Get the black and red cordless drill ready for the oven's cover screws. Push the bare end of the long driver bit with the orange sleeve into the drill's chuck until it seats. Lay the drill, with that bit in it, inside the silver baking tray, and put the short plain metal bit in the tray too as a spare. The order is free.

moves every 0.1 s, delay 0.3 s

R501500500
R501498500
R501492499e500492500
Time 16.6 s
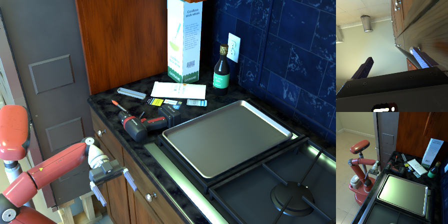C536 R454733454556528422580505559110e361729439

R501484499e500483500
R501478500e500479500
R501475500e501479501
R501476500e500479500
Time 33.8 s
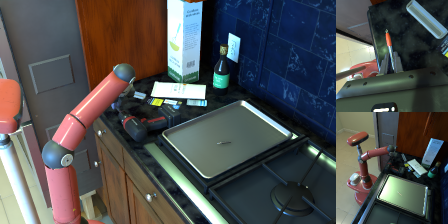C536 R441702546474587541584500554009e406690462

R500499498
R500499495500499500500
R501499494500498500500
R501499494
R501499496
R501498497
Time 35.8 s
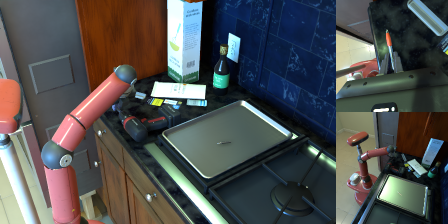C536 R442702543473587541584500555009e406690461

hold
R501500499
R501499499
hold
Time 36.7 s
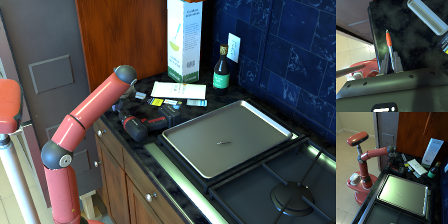C536 R442702543473587541584500555009e406690461

R503499494
R504499493
R504499493
R504499493
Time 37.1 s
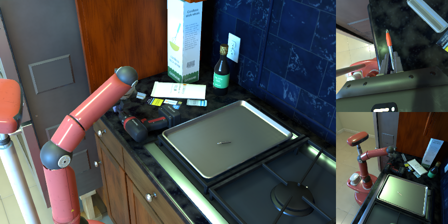C536 R443702541473587541583500555009e405690461

R504499493
R504499493
R505499492
R506499490
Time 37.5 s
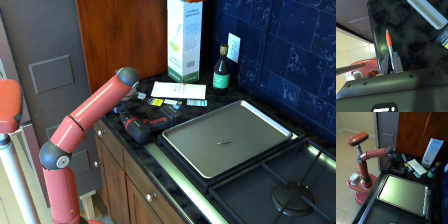C536 R444702539473587541583500555009e405690460

R501499498500500500500
R501499499499501500500
hold
hold
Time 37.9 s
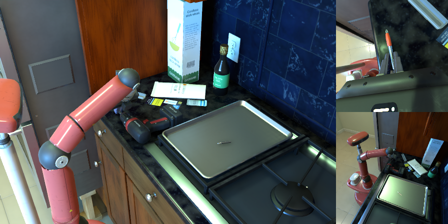C536 R444703539472586542583500556010e404690460

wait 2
R499498501499501499500
R497498503
R497499503
hold
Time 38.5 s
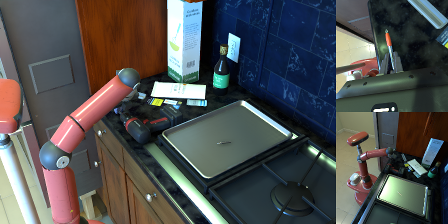C536 R444703539472587541583500556010e405690460

hold
R498499499500500500519
hold
hold
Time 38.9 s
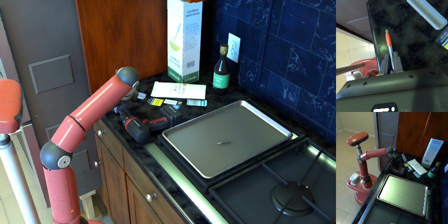C536 R444703540473587541584500555009e405690461

hold
hold
R500499499
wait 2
R503492495
R507485490500501500500
R512483487499507499500
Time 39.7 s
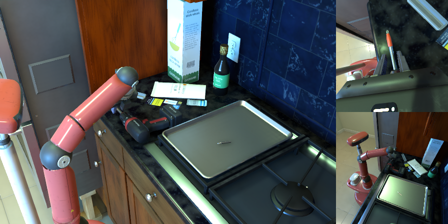C536 R443702540473587541584500555028e405690461

R515483485498515497500
R516485485497522496500
R517488485497527496506
R517490486499529495500
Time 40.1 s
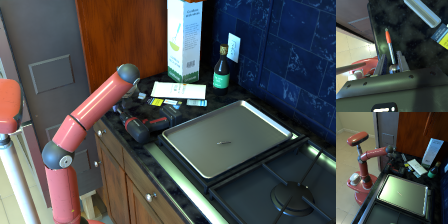C536 R447698537475588541586500551028e407690461

R517491486500529495511
R516493487501529495500
R517494488503528495510
R517493487505528495500
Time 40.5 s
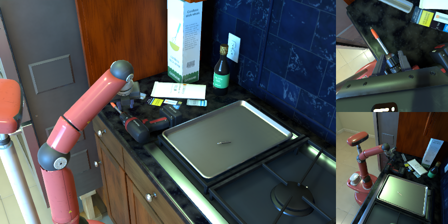C536 R454692531497590543599496515034e402690459

R517494487506528495508
R517494487507528495500
R517494487509528495507
R518494486511527494500e475505503
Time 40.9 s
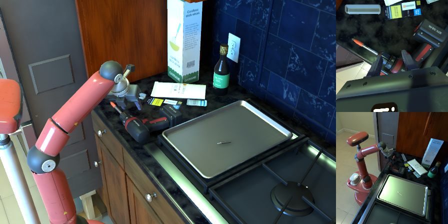C536 R461689525522588542595489472053e394691457

R519495486512526494500
R519495486512524494500
R520495486512522494500
R517496490510517495500
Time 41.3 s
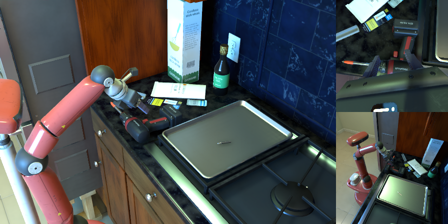C536 R469687520547579539574489433068e385692457

R501500499500500500500
hold
hold
hold
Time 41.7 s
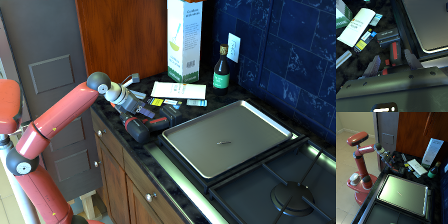C536 R477685515565569534548498412068e377694459

hold
R501501500
R507506501501502501500
R515513503502504501497
R522521504502506501500
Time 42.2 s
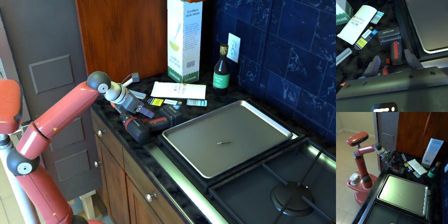C536 R475686515562571535553496415068e378694458

R524526504502508501500
R521527504502505501500
R516526503
R510520501
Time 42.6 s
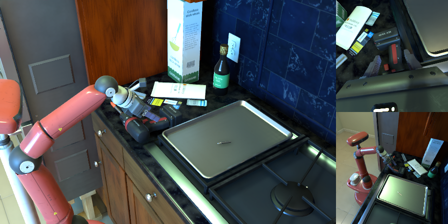C536 R482693517563571532546498411065e380694459

R505514500
R502507500500501500500
hold
hold
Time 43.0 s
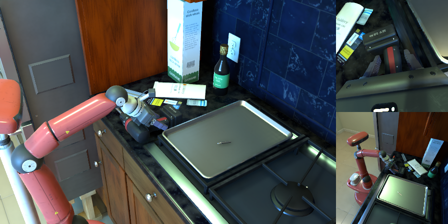C536 R489703519563571531544500410065e381693460

R500499499500500500460
R500499499500500500460
R500500499500499500460
R500500500500499500460
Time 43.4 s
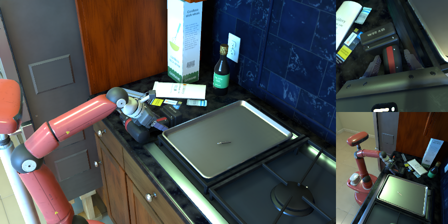C536 R489704519564571530543500410065e381693460

R500500499500500500490
R500500499500500500490
R500500499500500500490
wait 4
R501489499
R501477499
R504462495
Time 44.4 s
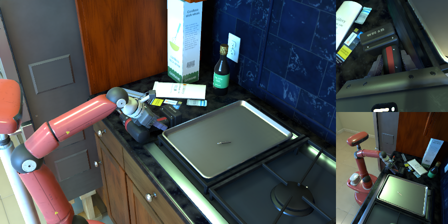C536 R489704519564571530543500410049e381693460

R508452489
R514454482502502501500
R517463478502505502500
R518474478501510503500
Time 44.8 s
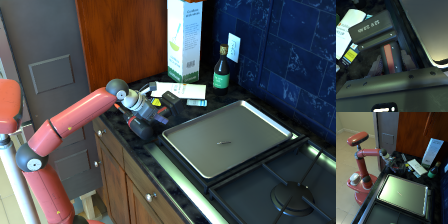C536 R490694518564571530543499410049e385692460

R516482479501515505500
R514488481501517505500
R513491482501517504500
R511493482502517503500
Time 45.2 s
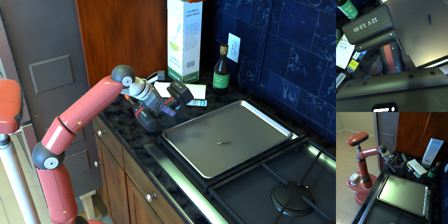C536 R498680509564573523534500406049e398690461

R511494483502516503500
R510494484501516502500
R511496485501517502500
R510497484502517501500
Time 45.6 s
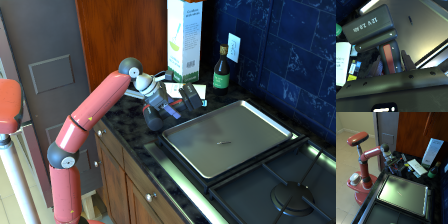C536 R504678502565576507507503400049e410690462

R510498484502516500500
R508497485501516500500
R508498485501517499500
R510499485502517498500
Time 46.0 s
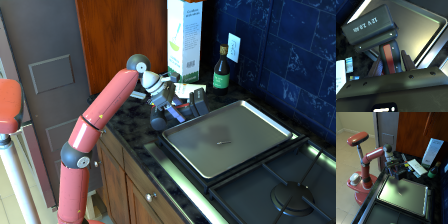C536 R509677495563577490481503402049e420692463

R509499485502516498500
R509499486501515497500
R509500485501516496500
R509501485501516496500
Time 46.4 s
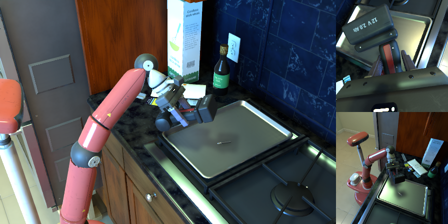C536 R513677489560576475457504410049e427693466

R509502485501516496500
R509503485501516496500
R509504484500516496500
R510506483499515497500
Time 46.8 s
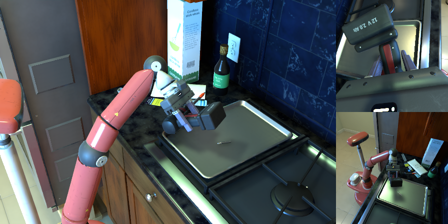C536 R518678482556572459436507424049e433695468

R510509482499515499500
R509513484499511503500e519509500
R508516487498506506500e516507497
R505515491498502506500e509504497
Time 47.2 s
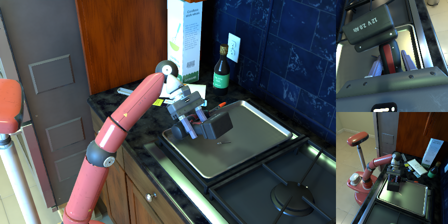C536 R523682475548568445419509442049e438697471

R501510497500500505500e503503499
R498505500e500501499
R498503500e498499498
R499502500e497500498
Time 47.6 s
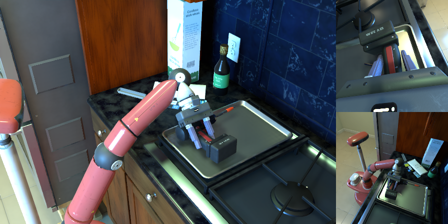C536 R526689470537570439414501448049e444700470

R499502500e499500499
Re500501500
hold
hold
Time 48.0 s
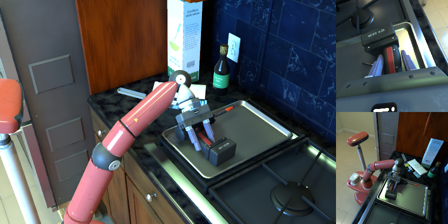C536 R526691470537571440414501448049e443699469

R499497500500500500500
hold
hold
hold
hold
